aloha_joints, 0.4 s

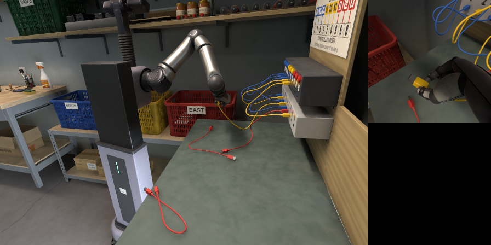R joints 136 21 -88 130 88 -87 -80, 221 -413 172, 38 61 -70, 63 -72 -29, 4, tips 15 28 104, 13 50 105, 6 38 52, -9 36 47. Torso joints 744. Base. Camera -776 -795 521, 79 48 -39, 49 -87 -7
[2.368, 0.368, -1.528, 2.268, 1.531, -1.524, -1.397, 0.05, 0.015, 0.028, 0.104, 0.013, 0.050, 0.105, 0.006, 0.038, 0.052, -0.009, 0.036, 0.047, 0.744, 0.000, 0.000, 0.000]

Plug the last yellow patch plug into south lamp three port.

[2.285, 0.191, -1.708, 2.336, 1.517, -1.446, -0.906, 0.00, 0.016, 0.038, 0.101, 0.015, 0.039, 0.101, 0.006, 0.038, 0.052, -0.009, 0.036, 0.047, 0.743, 0.000, 0.000, 0.000]
